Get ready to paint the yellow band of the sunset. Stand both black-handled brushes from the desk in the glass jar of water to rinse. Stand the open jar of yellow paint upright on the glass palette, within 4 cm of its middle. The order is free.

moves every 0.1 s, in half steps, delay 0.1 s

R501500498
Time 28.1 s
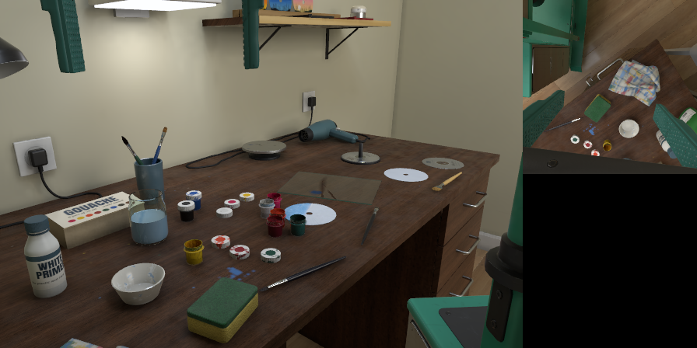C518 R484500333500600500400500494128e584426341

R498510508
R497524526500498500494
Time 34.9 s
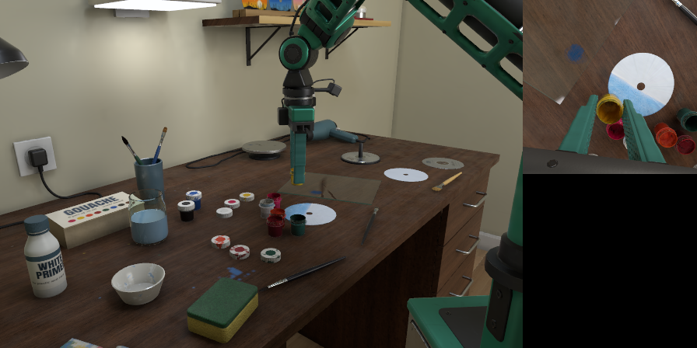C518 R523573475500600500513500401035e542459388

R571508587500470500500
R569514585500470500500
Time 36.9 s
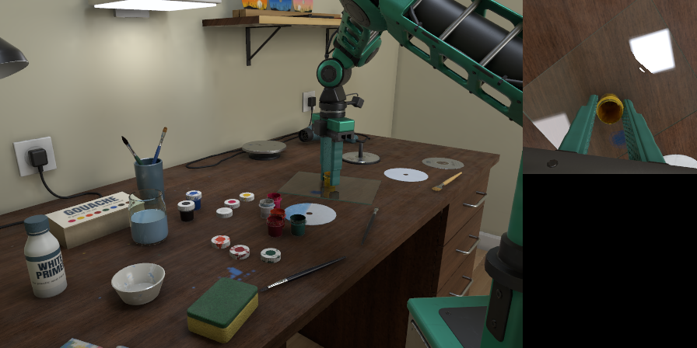C518 R545586503500600500540500408035e548474416

hold
hold
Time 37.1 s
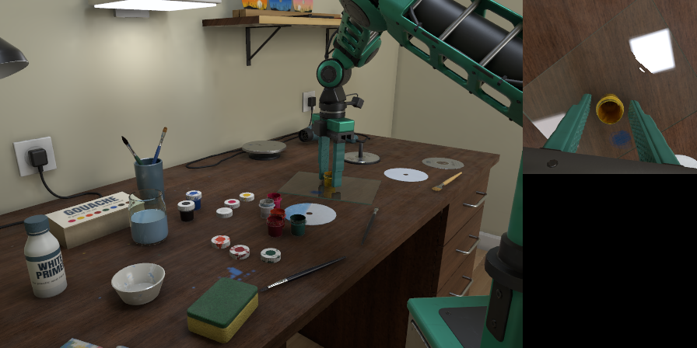C518 R545586503500600500540500408054e548474416

R501486496
R501466496
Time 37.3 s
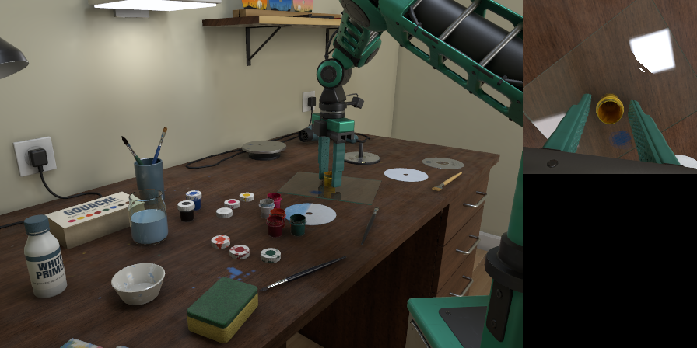C518 R545586503500600500540500408054e548474416

R503442482502498499500
R506430458503494497500
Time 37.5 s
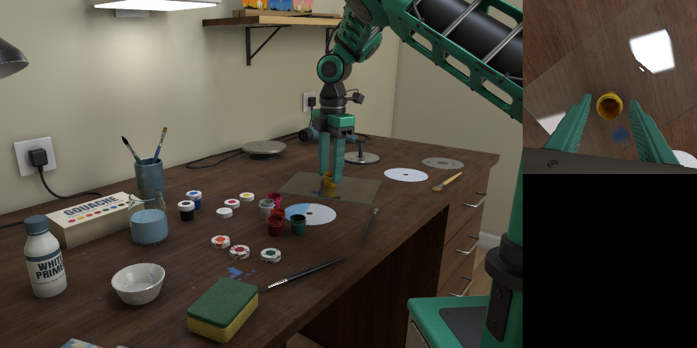C518 R545582503500600500540500408054e549473415

R509434432506486495491
R514460417509476490500e452486422
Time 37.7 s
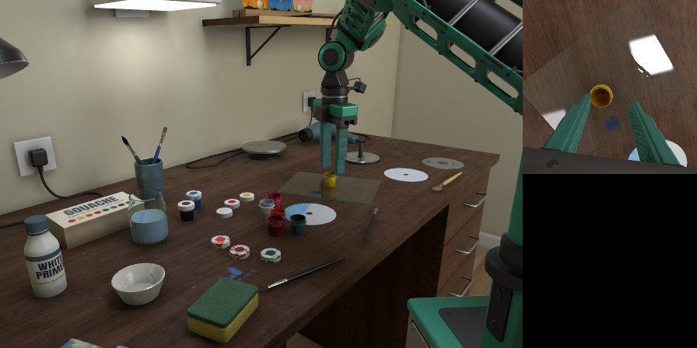C518 R546574498501600502543501410054e549468410

R515478404512468487480e435502402
R517486399513466485500e435508394
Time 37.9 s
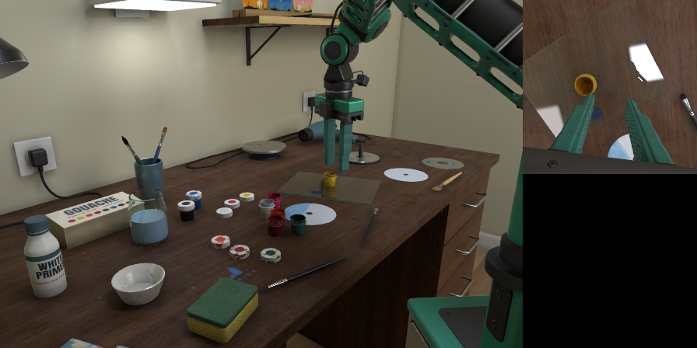C518 R547571487504600507554504416034e541463392

R520488402513466485500e443512394
R518490403513466485500e451516394
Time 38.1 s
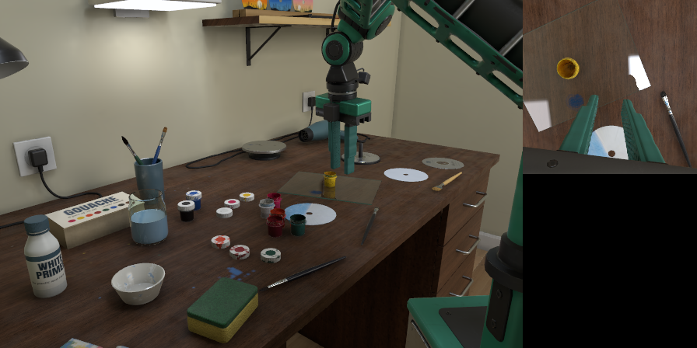C518 R550570477508599512564505423034e535462378

R516490403513466485500e456520392
R516490403513466485500e465522392
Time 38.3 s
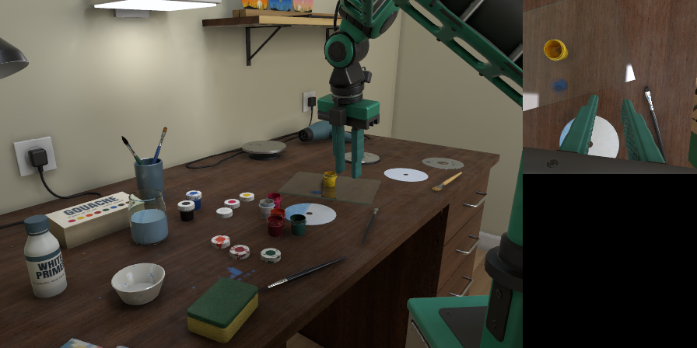C518 R551569469510598517571505430034e533462371

R516496403513466485500e469528391
R515506404513466485500e474534395
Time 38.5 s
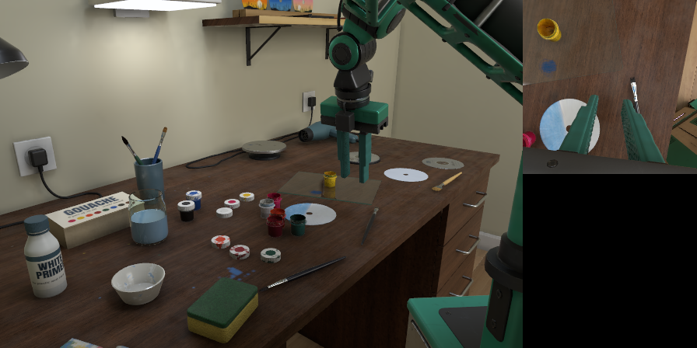C518 R552568460512597523579505439034e530463356

R515522411510468486500e475544407
R513538420510472486500
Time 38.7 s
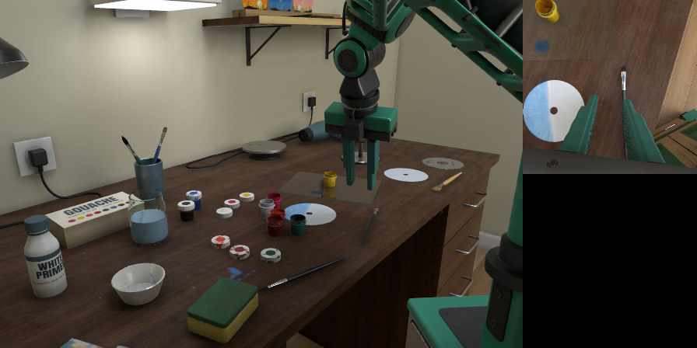C518 R554570450513595529586503450034e528466342

R510546445507480490500
R505542460504488493500
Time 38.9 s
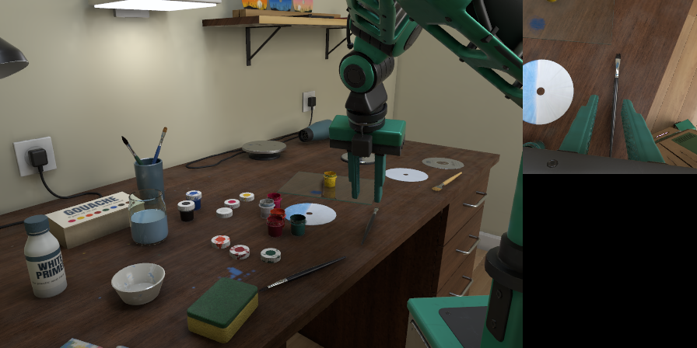C518 R555576442514593534591501459034e526473327

R504526478
R501510488
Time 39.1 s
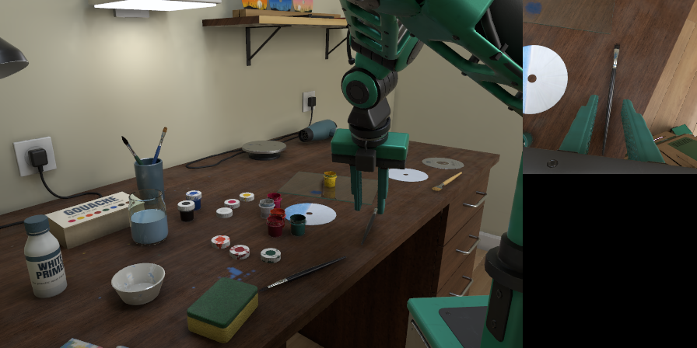C518 R556579440515593535592500461034e525474326

R499500496500500500500
hold
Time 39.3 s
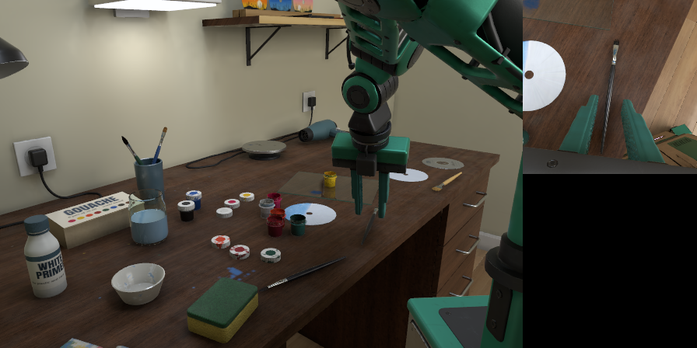C518 R556579439515593535592500461034e525475325

hold
R501498498
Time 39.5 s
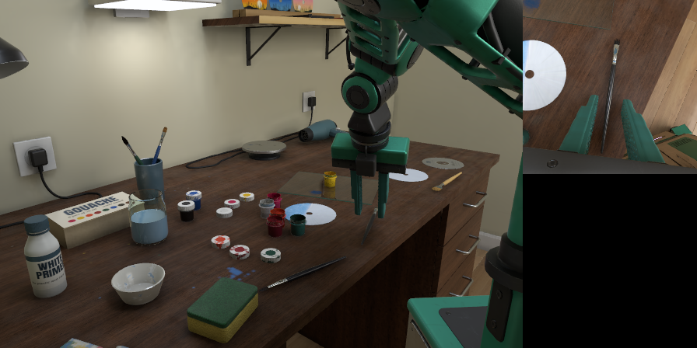C518 R556579439515593535592500461034e525475324

R501500498
R501516498
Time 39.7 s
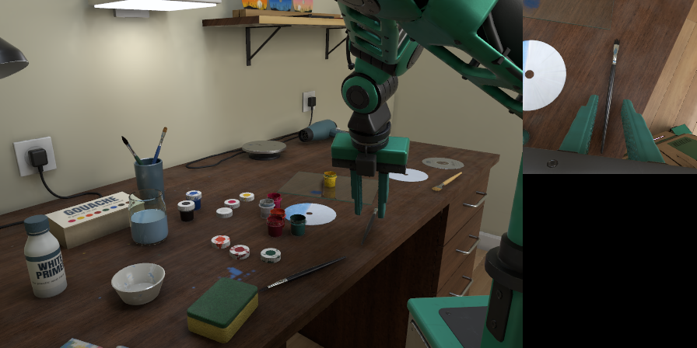C518 R556579439515593535592500461034e525475325

R501534498501500502500e471530544
R502540501
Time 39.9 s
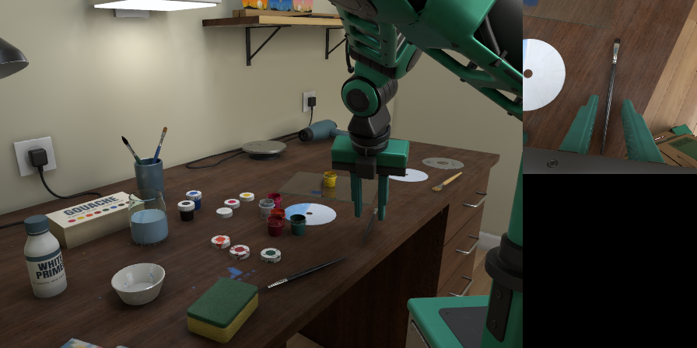C518 R556583439514593535592500461034e523477326

R502532501
R499516498
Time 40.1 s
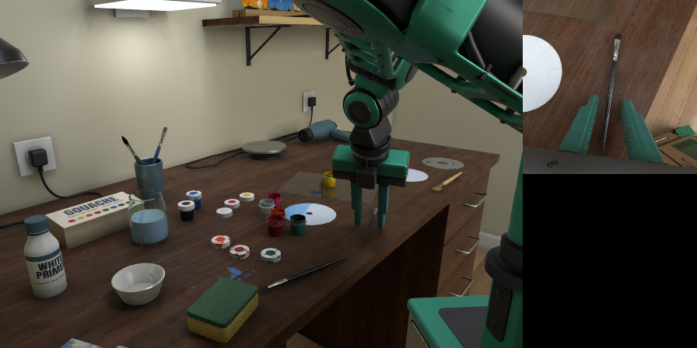C518 R556587440514593535592501461034e522480327

R499504498
hold
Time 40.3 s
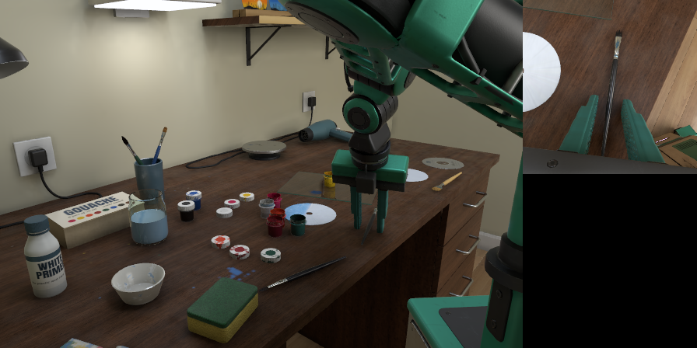C518 R556588439514593535592501461034e521480327

R501498498500500500466
hold
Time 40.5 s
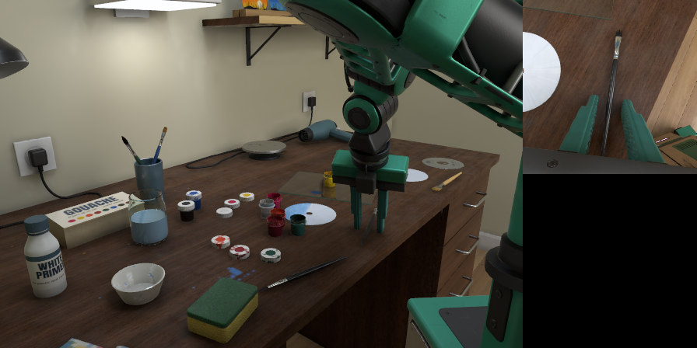C518 R556588440514593535592501461034e521480328

hold
hold
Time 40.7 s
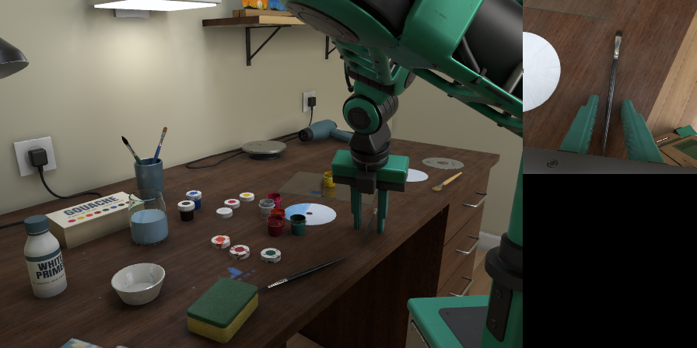C518 R556588439514593535592501461007e521480328

hold
hold
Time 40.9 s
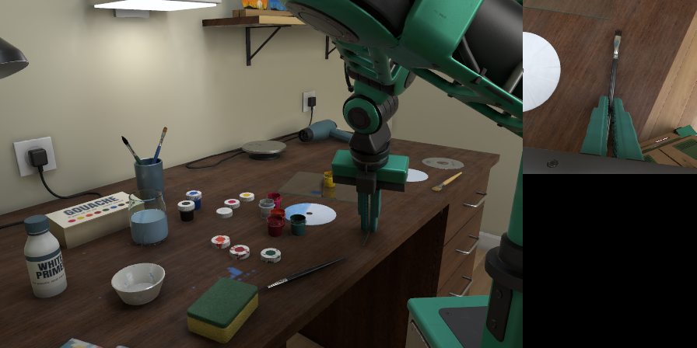C518 R556588439514593535592501461007e521480328

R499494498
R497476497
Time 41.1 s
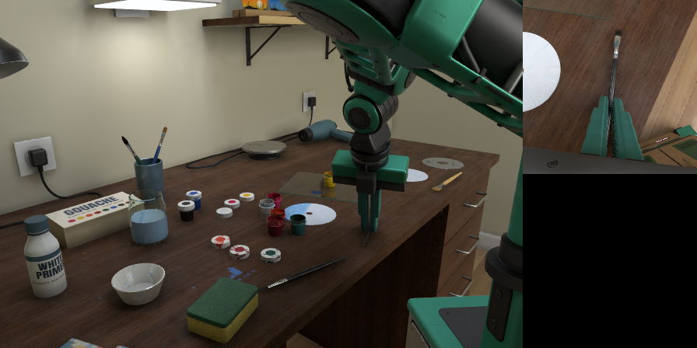C518 R556588439514593535592501461007e521480327

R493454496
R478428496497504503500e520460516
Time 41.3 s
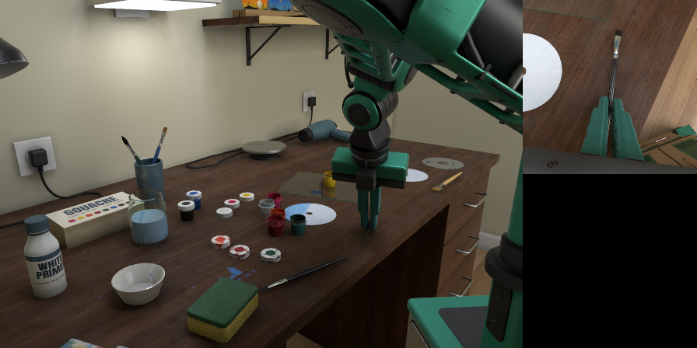C518 R555584439514593535592501461007e523477326

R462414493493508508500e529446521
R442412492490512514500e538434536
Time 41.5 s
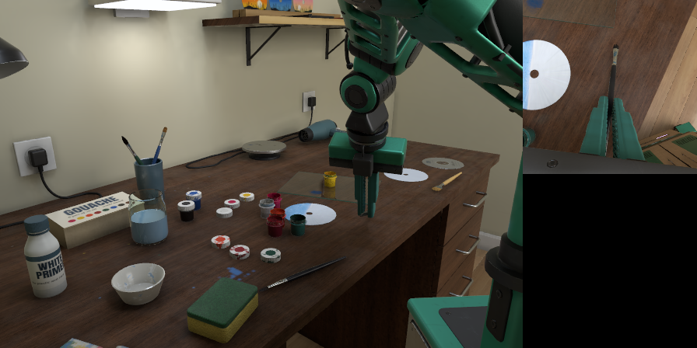C518 R553577439513593533591502460008e525474325

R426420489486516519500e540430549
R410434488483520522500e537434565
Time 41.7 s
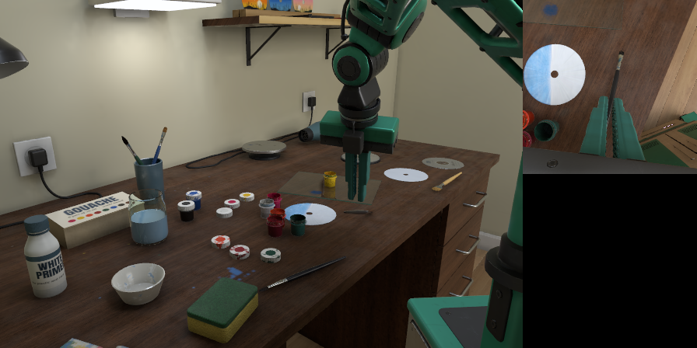C518 R544567438508596528588506454000e533464325

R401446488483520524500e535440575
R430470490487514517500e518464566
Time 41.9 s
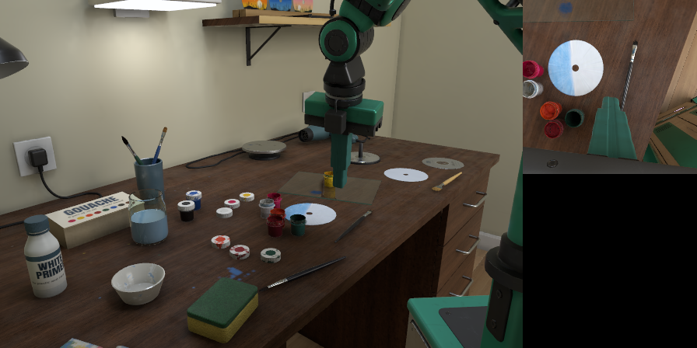C518 R537562437503597523585509448000e536460327

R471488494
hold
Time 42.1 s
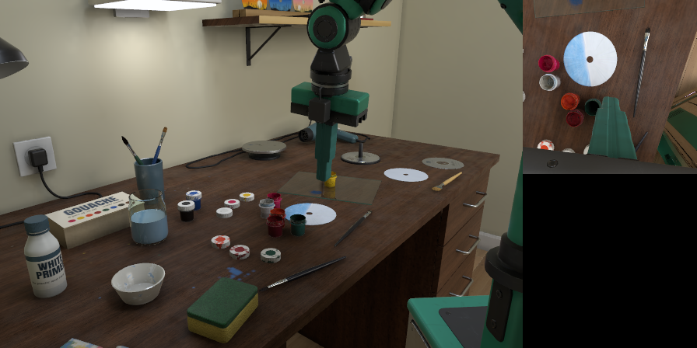C518 R531560437499598519582511444000e539455331

hold
R516510496503500497513
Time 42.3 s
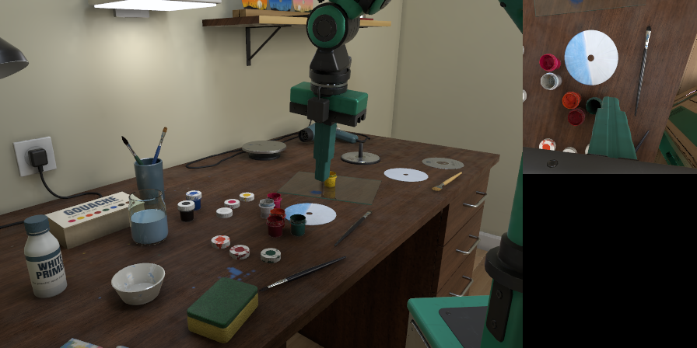C518 R530560437499598519582512444000e539455332

R530524496505500491534
R547542495509500484500
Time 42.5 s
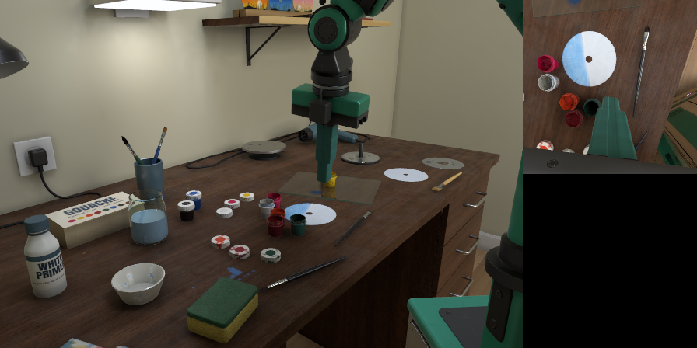C518 R532561436500598520582511444000e539455331

R557556496512502479500
R554562495515502475500
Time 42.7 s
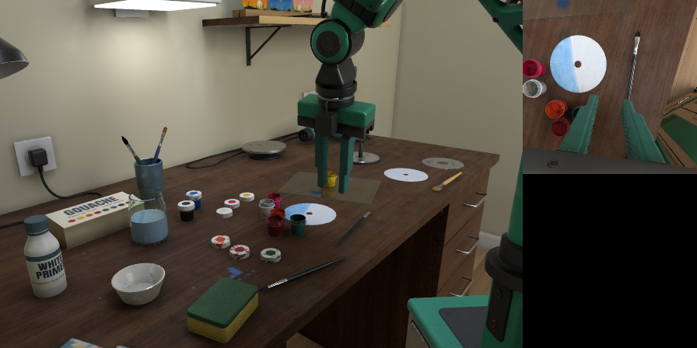C518 R537566436506597523583508444034e536459329

R545562496515500477500e436590492
R530548498509500482500e447574503
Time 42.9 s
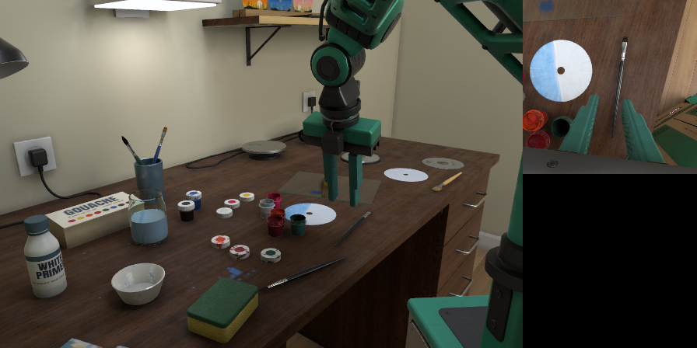C518 R543573436515595528583503444034e531466325

R517534499505500489500e461550518
R507516498
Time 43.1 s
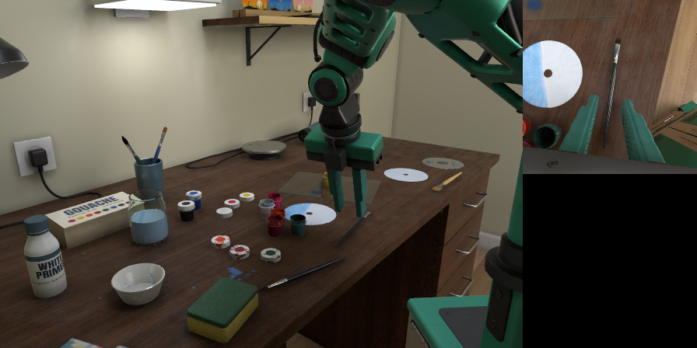C518 R546579436520593530583500444034e525476322

hold
hold
